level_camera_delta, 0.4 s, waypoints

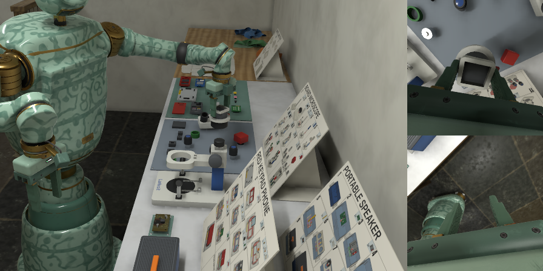R -336 588 844, 0 100 0, -45 0 -89, 53. L 79 651 1521, 1 100 1, 72 -1 69, 57. Base. Camera 826, 1 44 90, 100 -3 0

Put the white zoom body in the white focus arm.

R500500500500500500501 L437473371499551500490 B500500500
